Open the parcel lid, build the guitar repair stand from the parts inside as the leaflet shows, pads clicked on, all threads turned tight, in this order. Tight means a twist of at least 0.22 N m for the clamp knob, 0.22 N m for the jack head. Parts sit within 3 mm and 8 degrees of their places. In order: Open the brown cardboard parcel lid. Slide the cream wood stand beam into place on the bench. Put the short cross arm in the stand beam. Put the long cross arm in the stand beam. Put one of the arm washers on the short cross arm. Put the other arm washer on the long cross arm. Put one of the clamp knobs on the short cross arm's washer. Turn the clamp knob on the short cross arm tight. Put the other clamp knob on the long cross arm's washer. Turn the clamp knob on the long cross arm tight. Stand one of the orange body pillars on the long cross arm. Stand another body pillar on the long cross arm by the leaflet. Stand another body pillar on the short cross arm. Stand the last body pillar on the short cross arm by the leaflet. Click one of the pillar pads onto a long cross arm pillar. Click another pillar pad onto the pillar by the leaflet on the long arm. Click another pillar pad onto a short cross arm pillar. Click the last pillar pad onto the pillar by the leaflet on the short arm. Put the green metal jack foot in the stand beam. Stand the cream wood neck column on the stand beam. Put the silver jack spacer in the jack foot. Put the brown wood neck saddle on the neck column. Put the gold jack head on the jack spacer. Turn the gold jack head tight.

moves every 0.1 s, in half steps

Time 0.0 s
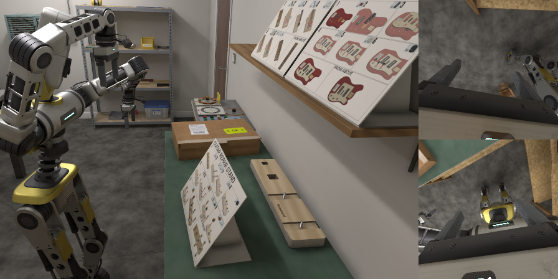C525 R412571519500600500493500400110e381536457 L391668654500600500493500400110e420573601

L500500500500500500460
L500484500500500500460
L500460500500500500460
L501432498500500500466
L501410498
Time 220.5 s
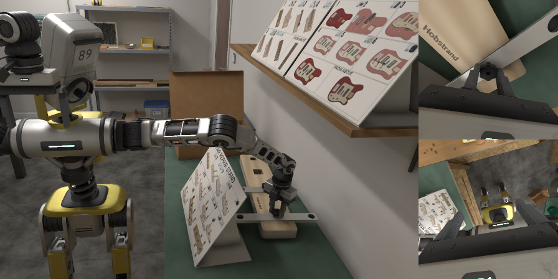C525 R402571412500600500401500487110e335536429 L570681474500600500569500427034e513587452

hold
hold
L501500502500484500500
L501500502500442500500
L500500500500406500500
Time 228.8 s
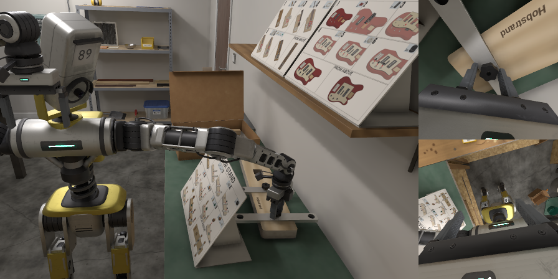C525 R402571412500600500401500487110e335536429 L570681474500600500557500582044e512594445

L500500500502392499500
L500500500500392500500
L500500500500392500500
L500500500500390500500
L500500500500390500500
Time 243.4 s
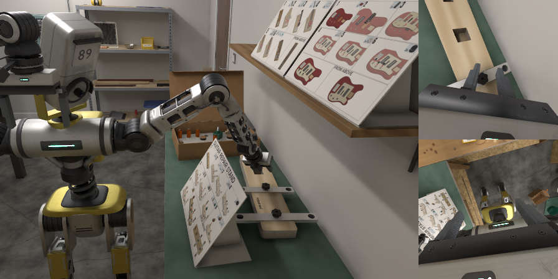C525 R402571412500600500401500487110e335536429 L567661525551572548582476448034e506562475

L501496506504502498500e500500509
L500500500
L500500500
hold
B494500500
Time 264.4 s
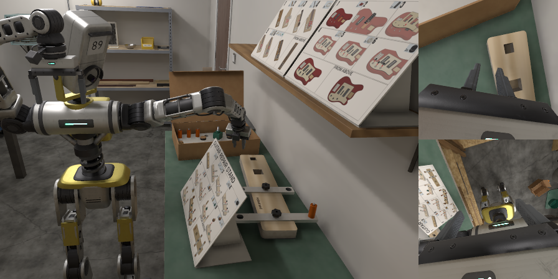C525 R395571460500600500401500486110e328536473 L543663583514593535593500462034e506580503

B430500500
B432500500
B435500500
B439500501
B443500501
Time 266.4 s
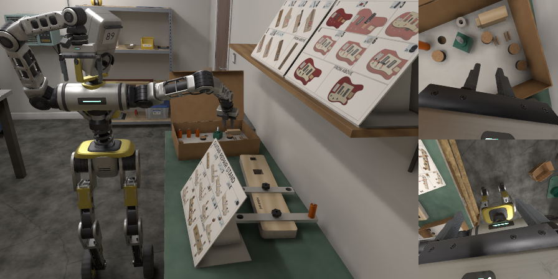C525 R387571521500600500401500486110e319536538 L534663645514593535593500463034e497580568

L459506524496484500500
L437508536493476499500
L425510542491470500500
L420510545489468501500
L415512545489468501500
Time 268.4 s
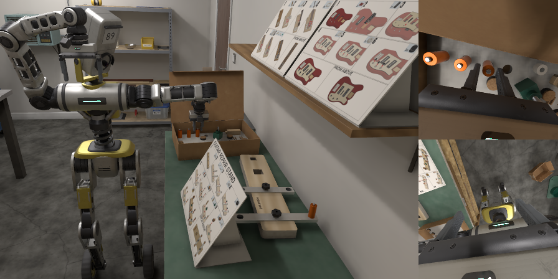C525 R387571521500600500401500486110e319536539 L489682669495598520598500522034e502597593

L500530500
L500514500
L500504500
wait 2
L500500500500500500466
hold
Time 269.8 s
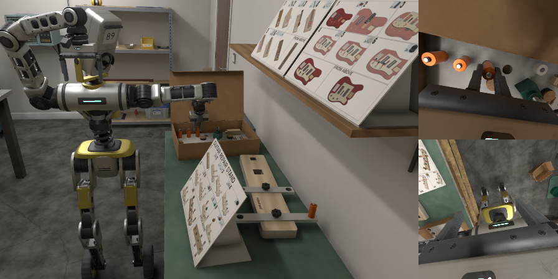C525 R387571521500600500401500486110e319536539 L490679669495598521598500522024e502597592

L507410492500498500500
L522410477500490500500e494454463
L538424457498482501500
L553444442498474501500
L563462435500470500500
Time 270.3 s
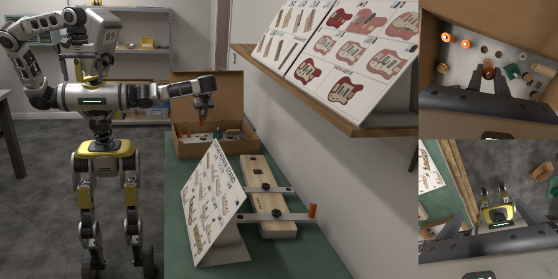C525 R387571521500600500401500486110e320536539 L497658660493598519594500534024e501585580

L566472428500470500500
L568472427500470500500
L568472427500470500500
L568472427500468500500
L568472427499468498500
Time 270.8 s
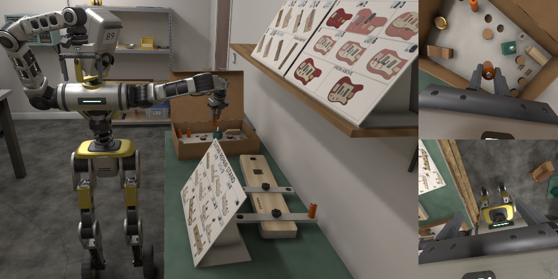C525 R387571521500600500401500486110e320536539 L516651641487598517581500559024e497581566

L566472428499470498500
L565472431500470500500
L563474435500472500500e496500488
L550480446499478498500
L536486461499484498500
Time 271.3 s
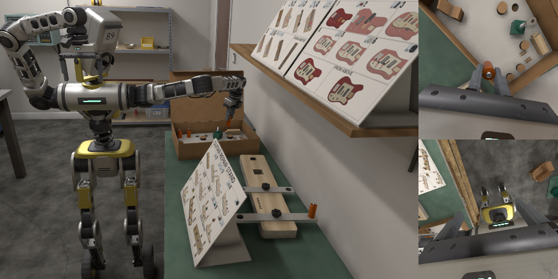C525 R387571521500600500401500486110e319536539 L533644624484598513563500577024e496582561

L518492479499490498500
hold
hold
hold
hold
B501500500
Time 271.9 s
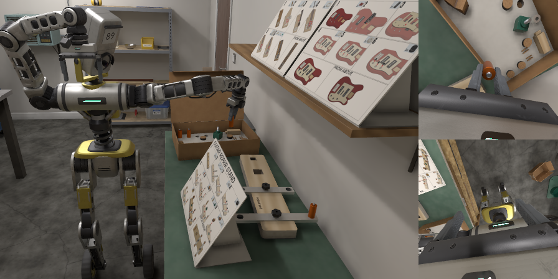C525 R387571521500600500401500486110e319536539 L535643621484598512560500580024e496582561

B506500500
B514500500
B525500500
B535500499
B545500499
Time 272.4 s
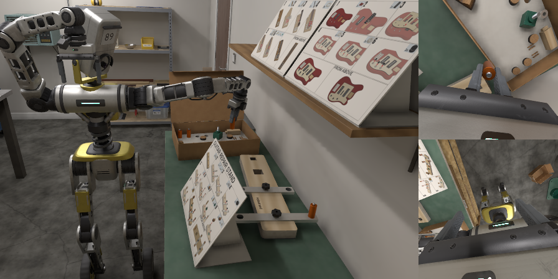C525 R388571512500600500401500486110e321536529 L537643611484598512560500580024e497582551

B552500499
B558500500
B562500500
B566500499
B567500499
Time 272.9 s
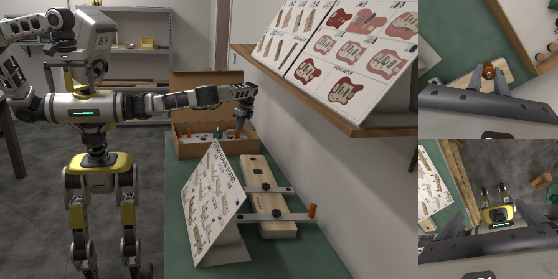C525 R392571480500600500401500487110e325536497 L541643579484598512560500580024e502582519

B567500499
B565500499
B561500499
B556500499
B550500500
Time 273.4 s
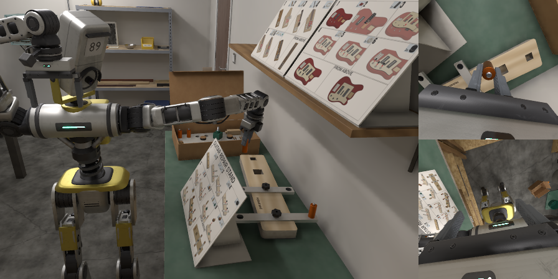C525 R397571445500600500401500487110e329536463 L546643544484598513561500580024e506582485

B542500500
B533500500
B523500499
B512500499
hold
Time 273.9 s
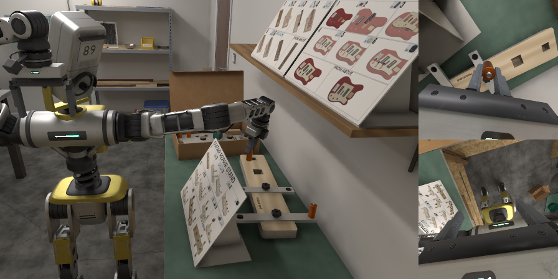C525 R399571429500600500401500487110e331536447 L548643528484598513561500579024e508582468

hold
hold
hold
hold
L494510481500492500500
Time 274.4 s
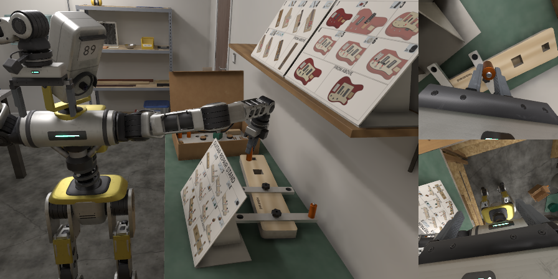C525 R399571430500600500401500487110e331536448 L548643528484598512561500579024e508582469

L489520458500484500500
L485530435500478500500
L482536421500472500500
L479540416500470500500e474506448
L478542414500470500500e471502452
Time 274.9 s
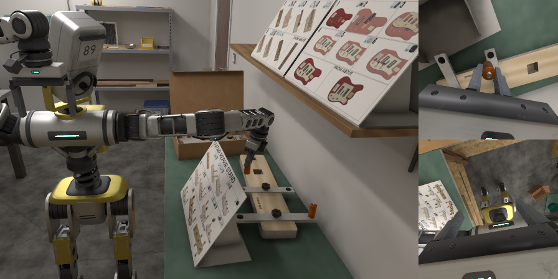C525 R399571430500600500401500487110e331536448 L544651511482598509542500591024e503584457

L478542414500468500500
L478540414500468500500
L480540413498468501500
L480540413498470501500e469512460
L479540416500470500500e468510463
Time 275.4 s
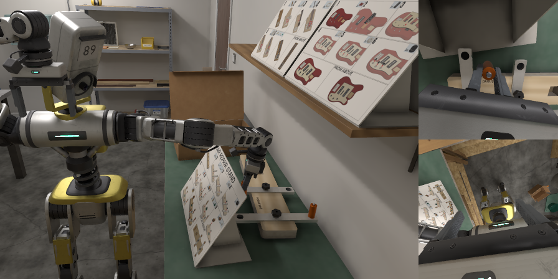C525 R399571430500600500401500487110e331536448 L539663487480598503514500599024e495587444

L482538421500472500500e471510468
L486530437500476500500
L489520456500482500500
L495510478
L498504492
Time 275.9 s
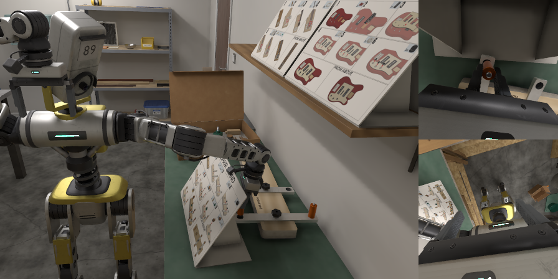C525 R399571430500600500401500487110e331536448 L535670472479598500495499600024e489590438

hold
hold
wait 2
L501498502
L502498504
hold
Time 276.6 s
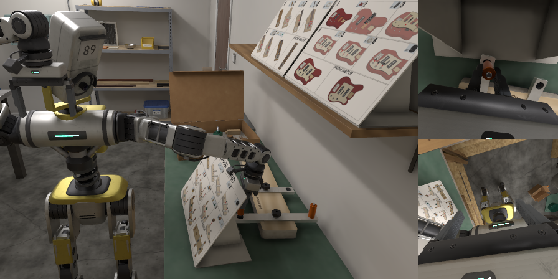C525 R399571430500600500401500487110e331536447 L536670472479598499495500600024e489590438

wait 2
L500502500
L499506498
L499510498
L499510498
L500510500
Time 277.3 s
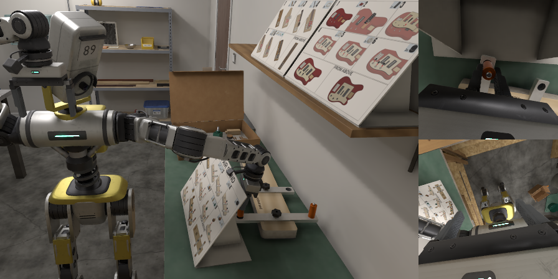C525 R399571430500600500401500487110e331536447 L535672472479598499495500600024e490591438

L500510500
hold
L499502498
L502502499
hold
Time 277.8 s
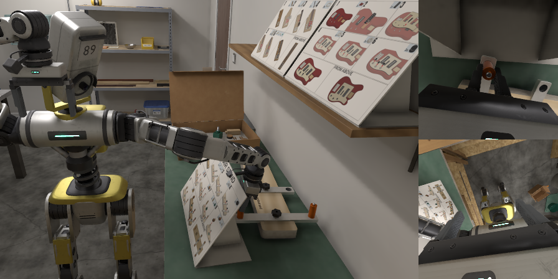C525 R398571430500600500401500487110e331536448 L536674472479598499495500600024e490592438

L501500502
L499500503
L498502501
hold
L500502500
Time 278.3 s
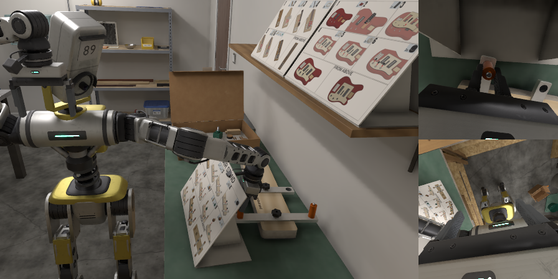C525 R398571430500600500401500487110e331536447 L535674472479598499495500600024e490592438

L502504499
L500508500
L500510500
L500510500
hold
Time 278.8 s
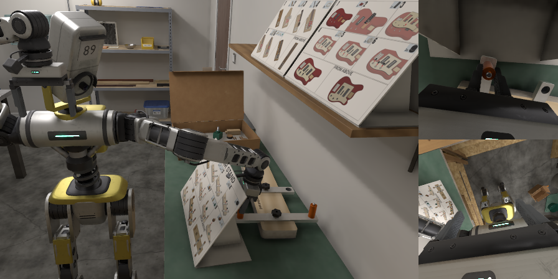C525 R398571430500600500401500487110e331536447 L536676472479598499495500600024e490593438

hold
L500502500500500500510
hold
hold
hold
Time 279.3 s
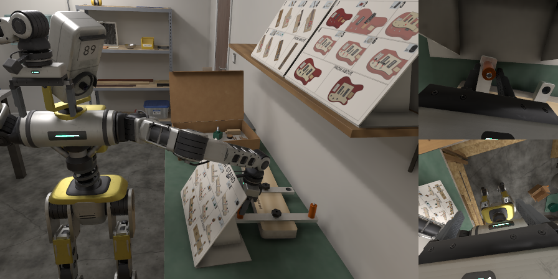C525 R398571430500600500401500487110e331536447 L536676472479598499495500600034e491593438

hold
hold
L502478499
L504454500e496476502
L517436502e500466509
L530426504e509470516
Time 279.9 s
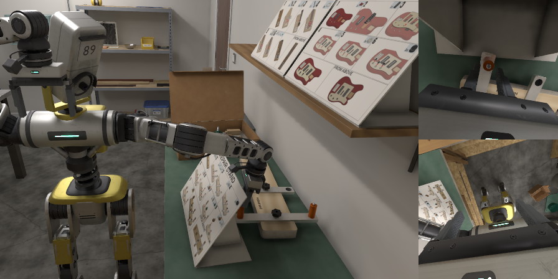C525 R398571430500600500401500487110e331536447 L538666472480598499495500600034e490589439

L544424506e517476523
L554428507e526482531
L555432509e532484537
L549436507
L541448505
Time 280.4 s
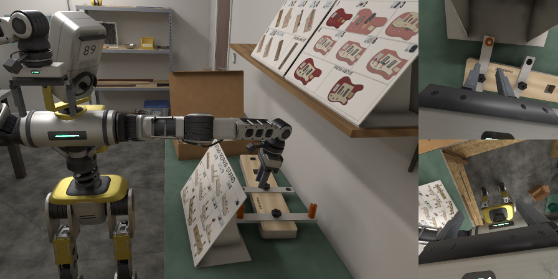C525 R399571430500600500401500487110e331536448 L552647474479598499495500600034e496583447

L530464504
L515482503
hold
hold
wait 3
L501500497
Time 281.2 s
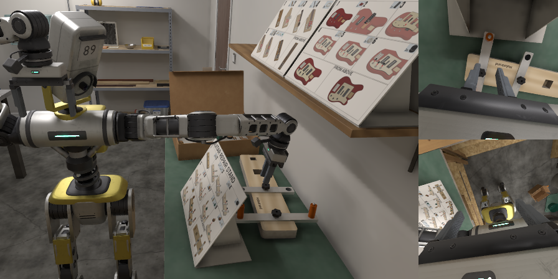C525 R398571430500600500401500487110e331536448 L554643475479598499495500600034e498583450

hold
hold
hold
B497500500
B490500500
B479500500
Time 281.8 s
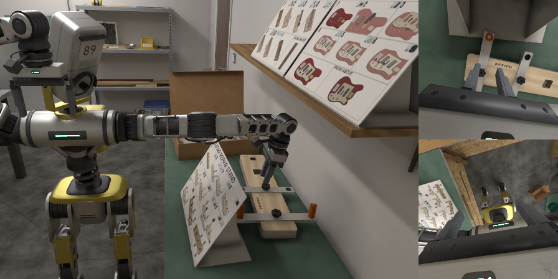C525 R398571431500600500401500487110e331536449 L554643476479598499495500600034e498583452

B468500500
B459500500
L499500503 B451500500
B444500500
B438500500
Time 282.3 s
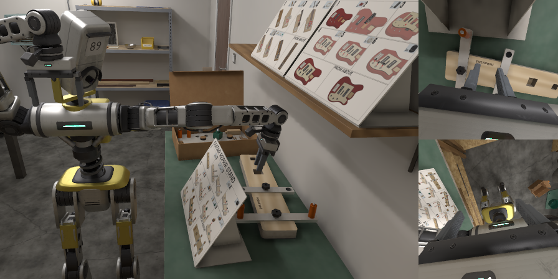C525 R395571454500600500401500487110e328536472 L551643499479598499495500600034e495583475

B434500500
B433500500
B433500500
B435500501
B439500501
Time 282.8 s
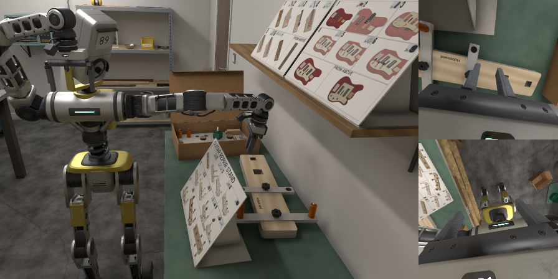C525 R391571490500600500401500487110e324536508 L547643535479598499495500600034e491583511

B444500500
B451500500
B459500500
B468500500
B478500500
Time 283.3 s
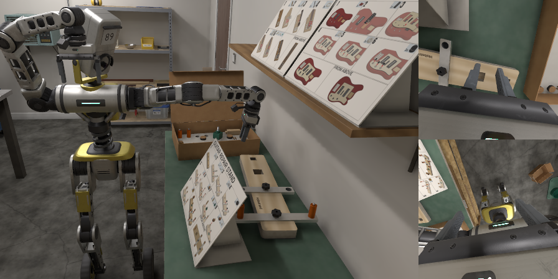C525 R387571516500600500401500487110e320536533 L543643561479598499495500600034e487583536

B489500500
hold
hold
hold
hold
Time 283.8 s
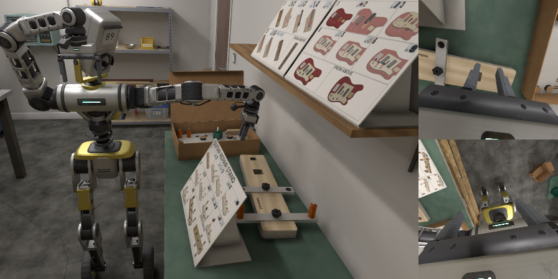C525 R387571518500600500401500487110e320536536 L543643563479598499495500600034e487583538

hold
hold
L499500503500502500500
L488504520500508500500
L474510539501518502500
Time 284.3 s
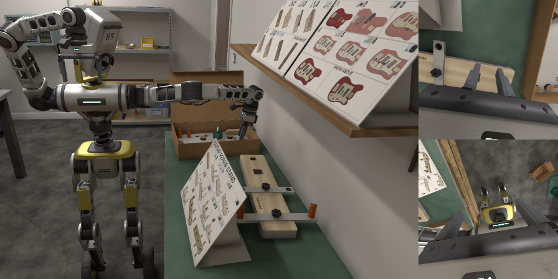C525 R387571518500600500401500487110e320536536 L541644566479598500500500600034e487583538

L462514560501526502500
L453518573503532501500e489488492
L450518580503536501500
L447518579502538504500
L448518581502538504500
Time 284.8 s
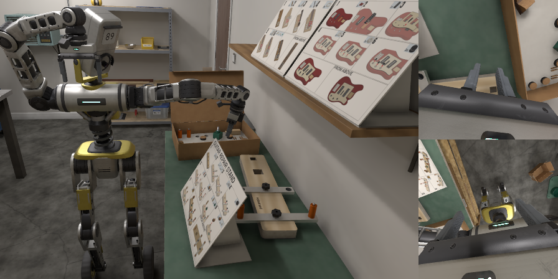C525 R387571518500600500401500487110e320536536 L528649586479597508531499595034e485581537

L450520580504536503500e501490506
L450520580503536501500
L448518581501538502500
L448518581502538504500
L450518580504536503500e513490525
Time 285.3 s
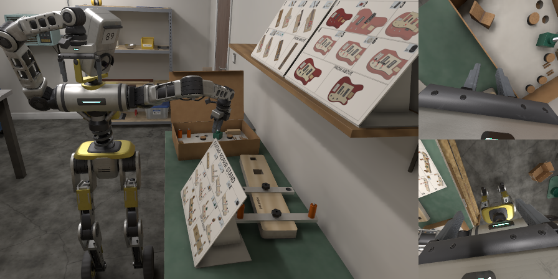C525 R387571518500600500401500487110e320536536 L513654608482597517561498579034e486578540

L452518579503536501500e515484533
L452518579501538502500e518484538
L450520580502538504500e521488543
L450520580504536503500e521488548
L452518579504536503500e522488557
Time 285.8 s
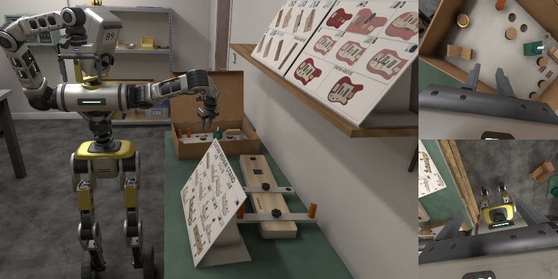C525 R387571518500600500401500487110e320536536 L500659629487596524584498554034e491574551

L452518579503538501500
L450518580501538502500
L450518580502538504500
L452520579504538503500
L451520577504536503500
